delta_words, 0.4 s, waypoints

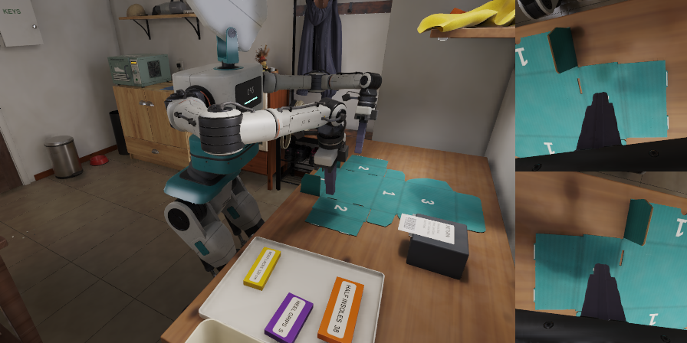R 207 452 789, 12 97 21, 48 -24 84, 0. L 381 452 1093, -12 97 -21, 48 24 84, 0. Base. Camera 519, -1 44 90, 100 2 0

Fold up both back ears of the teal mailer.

R right 80 down 20 near 80 tipnear 10 ccw 2 tipleft 4 L right 110 down 10 near 30 tipaway 9 cw 2 tipright 6
